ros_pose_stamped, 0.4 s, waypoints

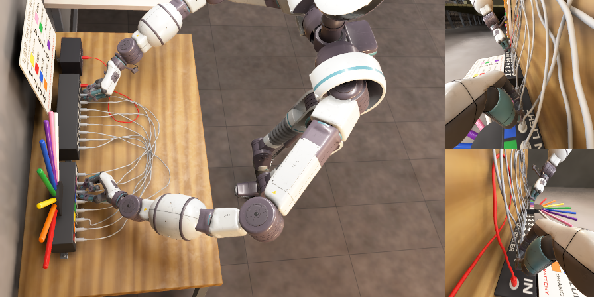R 877 -172 47, 86 5 -50, 1 99 12, 0, tips 21 44 153, 24 73 155, 9 56 78. L 877 269 45, 86 -5 -51, -2 99 -12, 0, tips 19 -44 152, 25 -73 154, 9 -56 79. Base. Camera 693 1027 1608, -19 -50 -85, -98 13 15
right_pose: {position: {x: 0.8770, y: -0.1721, z: 0.0474}, orientation: {x: 0.031, y: 0.866, z: 0.049, w: 0.496}}
right_gripper: {position: 0.0000}
right_thumb: {thumb_x: 0.0209, thumb_y: 0.0440, thumb_z: 0.1529}
right_index: {index_x: 0.0241, index_y: 0.0728, index_z: 0.1550}
right_middle: {middle_x: 0.0088, middle_y: 0.0557, middle_z: 0.0783}
left_pose: {position: {x: 0.8773, y: 0.2694, z: 0.0449}, orientation: {x: -0.037, y: 0.867, z: -0.049, w: 0.494}}
left_gripper: {position: 0.0000}
left_thumb: {thumb_x: 0.0192, thumb_y: -0.0445, thumb_z: 0.1520}
left_index: {index_x: 0.0246, index_y: -0.0728, index_z: 0.1545}
left_middle: {middle_x: 0.0089, middle_y: -0.0556, middle_z: 0.0786}
base: {forward: 0.0000, left: 0.0000, turn_left: 0.000}

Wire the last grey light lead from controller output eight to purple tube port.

right_pose: {position: {x: 0.8775, y: -0.1727, z: 0.0608}, orientation: {x: 0.031, y: 0.866, z: 0.049, w: 0.497}}
right_gripper: {position: 0.0026}
right_thumb: {thumb_x: 0.0214, thumb_y: 0.0417, thumb_z: 0.1529}
right_index: {index_x: 0.0235, index_y: 0.0755, index_z: 0.1550}
right_middle: {middle_x: 0.0088, middle_y: 0.0555, middle_z: 0.0790}
left_pose: {position: {x: 0.8774, y: 0.2707, z: 0.0587}, orientation: {x: -0.037, y: 0.867, z: -0.050, w: 0.494}}
left_gripper: {position: 0.0008}
left_thumb: {thumb_x: 0.0196, thumb_y: -0.0439, thumb_z: 0.1520}
left_index: {index_x: 0.0245, index_y: -0.0742, index_z: 0.1546}
left_middle: {middle_x: 0.0089, middle_y: -0.0556, middle_z: 0.0785}
